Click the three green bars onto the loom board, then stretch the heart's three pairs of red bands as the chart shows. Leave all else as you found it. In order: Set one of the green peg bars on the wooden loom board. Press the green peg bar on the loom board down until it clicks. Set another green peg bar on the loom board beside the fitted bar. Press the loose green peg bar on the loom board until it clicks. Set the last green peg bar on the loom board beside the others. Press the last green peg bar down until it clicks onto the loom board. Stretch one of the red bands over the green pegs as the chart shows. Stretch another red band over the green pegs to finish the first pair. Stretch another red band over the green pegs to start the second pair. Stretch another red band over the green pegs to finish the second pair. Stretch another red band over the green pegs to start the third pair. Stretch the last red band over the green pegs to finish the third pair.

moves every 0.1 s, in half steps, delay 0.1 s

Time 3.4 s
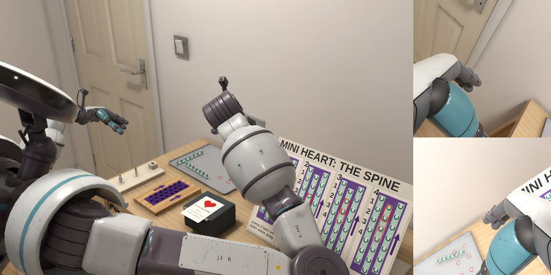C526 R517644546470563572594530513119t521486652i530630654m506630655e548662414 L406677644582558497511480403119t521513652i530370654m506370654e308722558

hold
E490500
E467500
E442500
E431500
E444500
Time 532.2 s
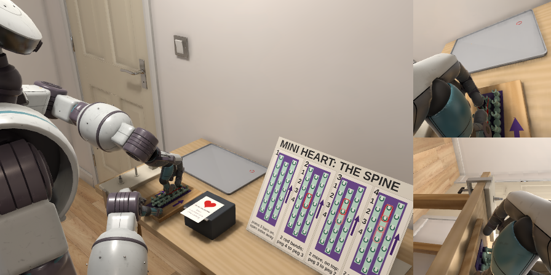C526 R443702539551562560428493569043t513515651i521603653m508555593e438707385 L464699562506600501462503408000t524456633i527427636m508446593e355628600

L513502498498526499500
L511502498500528500500
L509502499499524497500
Ri505496500 L506502502499514497500e486484504
Rt512500501 L501502503498506499500
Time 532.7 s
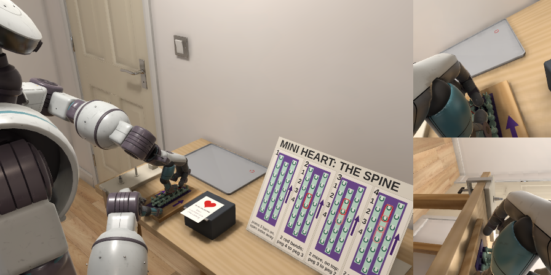C526 R443702539551562560428493569043t513515651i521603653m508555593e438707385 L467698560506600500441504419000t524456633i527427636m508446593e351626601

L501502503
hold
Ri505496501 L501500503500500500500
L501496504500504500500
L497490508500508500500
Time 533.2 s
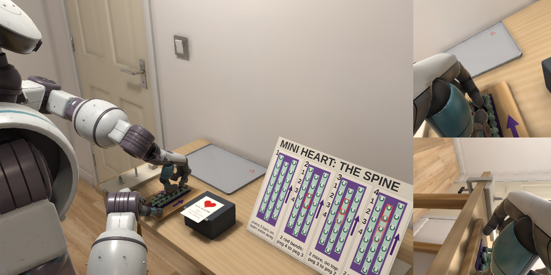C526 R443702539551562560428493569043t513515651i521603653m508555593e437707385 L467698560506600500439504421000t524456633i527427636m508446593e350624601

L489490519500512500500
L479492529500514500500
L475498536498510499500
L475502536498504499500
L479506529
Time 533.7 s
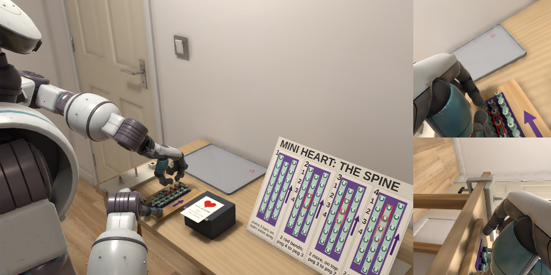C526 R443702539551562560428493569043t513515651i521603653m508555593e438707385 L462696567506600499432504427000t524456633i527427635m508446593e341619602

L489506519
L497506509
hold
hold
hold
L520504496500512500500
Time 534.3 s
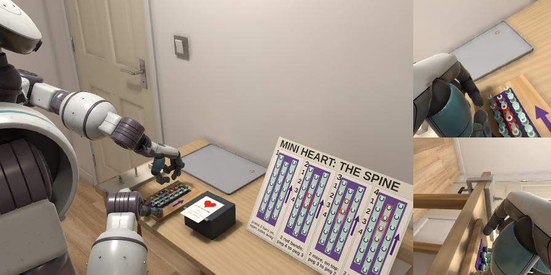C526 R443702539551562560428493569043t513515651i521603653m508555593e438707385 L460696570506600499432504427000t524456633i527427635m508446593e336617601

L534506493500522500500
L530510493500516500500
L516510497
Ri505495501 L506508500
Le503494503
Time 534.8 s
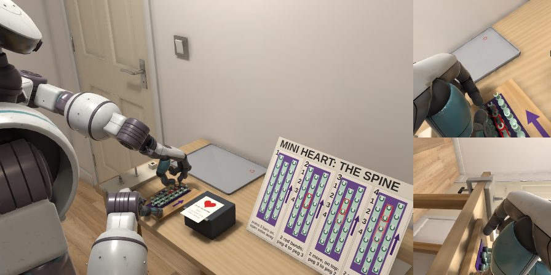C526 R443702539551562560428493569043t513515651i521603653m508555593e438707385 L465698568506600499424504435000t524456633i527427635m508446593e339618601

hold
L501502503
hold
L501504503
L501508503
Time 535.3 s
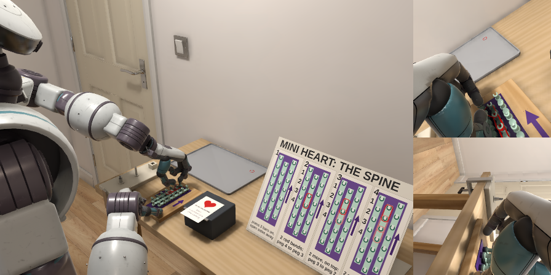C526 R443702539551562560428493569043t513515651i521603653m508555593e438707385 L465698568506600499424504435000t524456633i527427635m508446593e340618602

Ri505496501 L501508503
L501508503
L501508503499500502500
Ri505496500
L501502503500500500500
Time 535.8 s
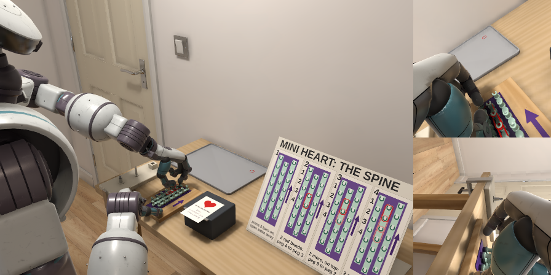C526 R443702539551562560427493568043t513515651i521603654m508555593e438707385 L465699568506600498424503435000t524456633i527427635m508446593e340618602

hold
hold
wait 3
L501502503501500498500
L499502502508500488500
L499502502514500484500
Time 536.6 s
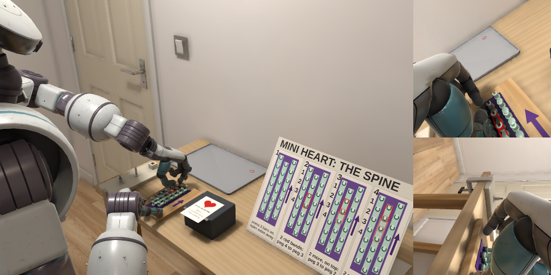C526 R443702539551562560428493569043t513515651i521603653m508555593e437707385 L465699568507600499424504435000t524456633i527427635m508446593e340618602

L499504502510500489500
L501506503
L501508503
L501502503
hold
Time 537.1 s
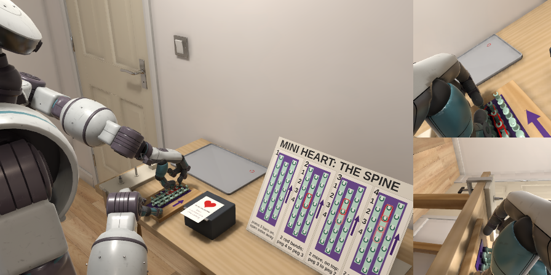C526 R443702539551562560428493569043t513515651i521603653m508555593e437707385 L465699568515599506425515436000t524456633i527427635m508446593e337620601

hold
Rt511500501
Ri504496501
hold
L503504503
L503504503497500503500
L505504504494500504500
Ri505496501 L506504506
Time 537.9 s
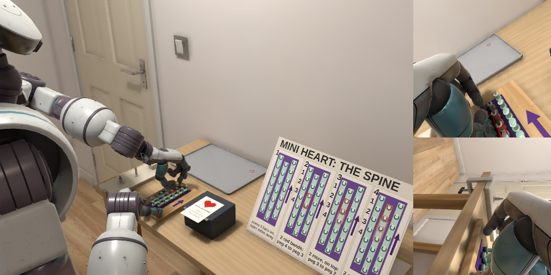C526 R443702538551562560428493569043t513515651i521603653m508555593e438707385 L465699568514599505425514436000t524456633i527427635m508446593e337620601

L508504509
L508504509
L508504509
L508506509
L508506509
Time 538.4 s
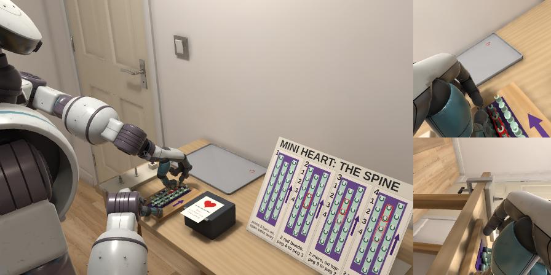C526 R443702538551562560428493569043t513515651i521603653m508555593e438707385 L467699569513599503425512435000t524457633i527427635m508446593e338619601

hold
hold
hold
L503494497496508507500t500503501i500497500
L503486492492518512500t499508501i499493500
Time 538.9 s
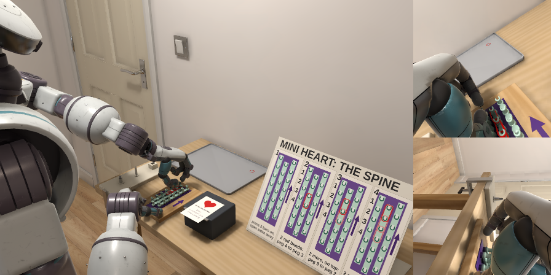C526 R443702538551562560428493569043t513515651i521603653m508555593e438707385 L467699569512599503424511436000t524456633i527427635m508446593e339620601

L504488495494526513500t500511500i499490500
L503496497497530509500t500510501i499491500
L506498496499534510500t500505500
Ri506496500 L506500494499534510500
Rt512500501 L508500494497534509500e511478506
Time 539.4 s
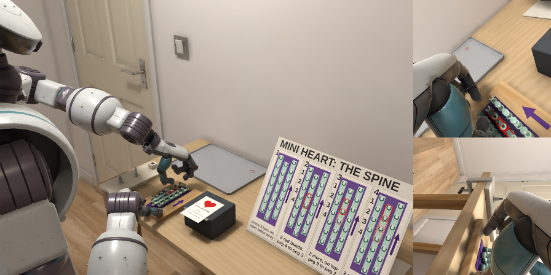C526 R443702539551562560428493569043t513515651i521603653m508555593e438707385 L468696567501600499409500459016t524468634i526416635m508446593e339615602

L506502496497534509500
L506500496497534508500
L506504494497534509500
L506502494497534509500
L506502494499534510500
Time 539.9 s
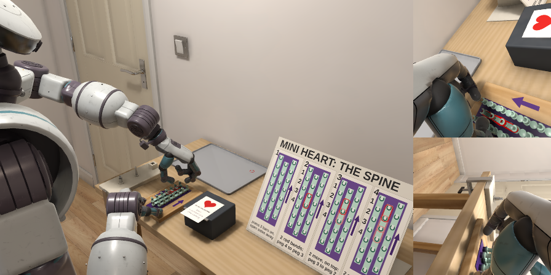C526 R443702539551562560428493569043t513515651i522603653m508555593e437707385 L468696565491600499401491490017t524468634i526415635m508446593e342611604

L506502496499534510500
L506502496497534509500e528486505
L506502494497534509500
L506502494499534510500
L507502492499534510500
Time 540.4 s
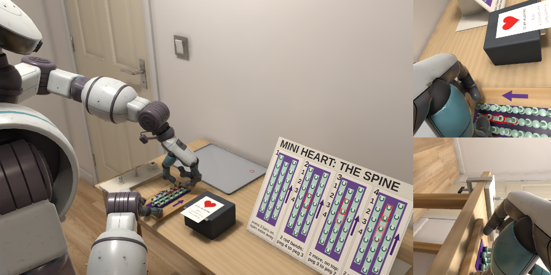C526 R443702539551562560428493569043t513515651i522603653m508555593e437707385 L469696563482598502404482522017t524468634i526415635m508446593e349608605

Ri505495501 L506504494497532509500
L506508496497526508500
L506512496500518506500
Rt511500501 L503510499
L502506501499502502500
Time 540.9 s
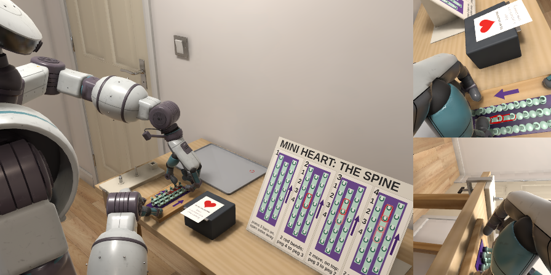C526 R443702539551562560428493569043t513515651i521603653m508555593e437707385 L470698561477597507414476544017t524468634i526415635m508446593e357608605

hold
hold
L499508502e502494501
L499514502
L499514502
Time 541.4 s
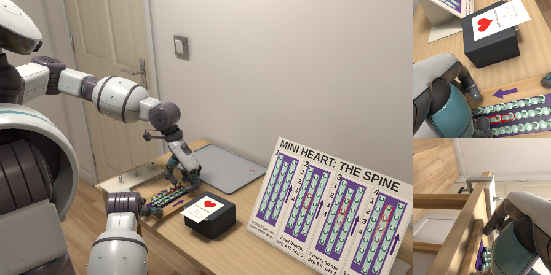C526 R443702539551562560428493569043t513515651i521603653m508555593e437707385 L469699561476597507414476545017t524468634i526415635m508446593e358608605

L497514501
L499510504
L501508503
Ri505496501 L501508503
hold
L501508504
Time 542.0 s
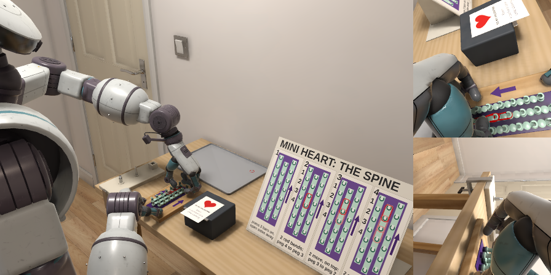C526 R443702539551562560428493569043t513515651i521603653m508555593e438707385 L469701561476597507414476545017t524468633i526415635m508446593e358609605

Lt501500500
L499508504
L498508506
hold
L501504504
hold
Lt499501501
hold
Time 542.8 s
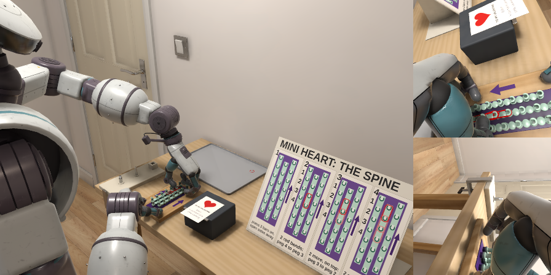C526 R443702539551562560428493569043t513515651i521603653m508555593e438707385 L468702561476597507414476545016t525468633i526415635m508446593e357609605

hold
L500502506497500497500
L499498508496500492500t499502500
L498494506
L499490502
L503484503498500499500t500499500
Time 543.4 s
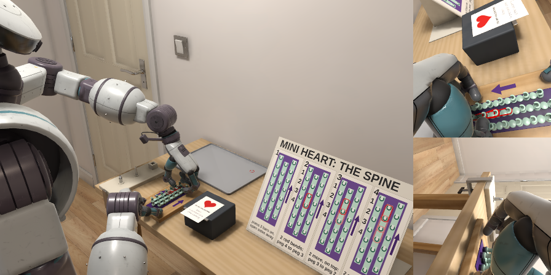C526 R443702539551562560428493569043t513515651i521603653m508555593e438707385 L468700562479598505413479545018t524469633i526415635m508446593e354609605

L504480506
L502488505
L503498503
hold
hold
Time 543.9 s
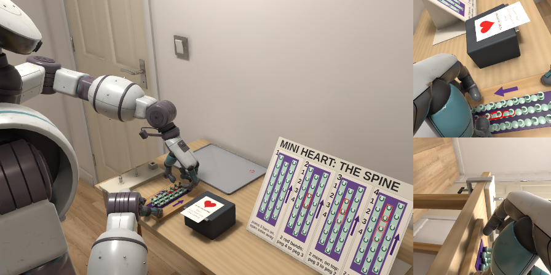C526 R443702539551562560428493569043t513515651i521603653m508555593e438707385 L468697562480598505413480545017t524468633i526415635m508446593e353608605

L525502519498494499500t500499500i500502500
L551502537497486497500t500495500i500505500
L572502550498482495500t501492500i501509500e538504500
L582502558496478492500t500489500i500505500e545504499
L587502562496476492500t500492500i501505500e549508498
